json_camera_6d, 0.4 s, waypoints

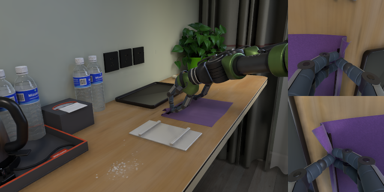R 219 1 979, -34 77 54, 72 58 -38, 0, tips 0 -11 145, 12 1 145, -12 2 146. L 117 44 850, -33 77 54, -72 -58 38, 0, tips 0 8 146, 12 -3 147, -12 -3 148. Base. Camera 1077, -4 -95 -30
{"right": {"position": [0.219, 0.001, 0.979], "rotation": [0.602, -0.263, 0.754, 0.725, 0.576, -0.378], "gripper": 0.000, "thumb": [0.000, -0.011, 0.145], "index": [0.012, 0.001, 0.145], "middle": [-0.012, 0.002, 0.146]}, "left": {"position": [0.117, 0.044, 0.850], "rotation": [-0.602, 0.264, -0.753, -0.725, -0.576, 0.378], "gripper": 0.000, "thumb": [0.000, 0.008, 0.146], "index": [0.012, -0.003, 0.147], "middle": [-0.012, -0.003, 0.148]}, "base": [0.000, 0.000, 0.000]}

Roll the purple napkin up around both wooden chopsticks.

{"right": {"position": [0.237, 0.002, 0.966], "rotation": [0.603, -0.262, 0.754, 0.739, 0.540, -0.403], "gripper": 0.016, "thumb": [0.000, -0.017, 0.145], "index": [0.012, 0.016, 0.146], "middle": [-0.012, 0.016, 0.147]}, "left": {"position": [0.135, 0.047, 0.835], "rotation": [-0.602, 0.264, -0.754, -0.742, -0.533, 0.406], "gripper": 0.018, "thumb": [0.000, 0.018, 0.145], "index": [0.012, -0.016, 0.146], "middle": [-0.012, -0.018, 0.147]}, "base": [0.000, 0.000, 0.000]}
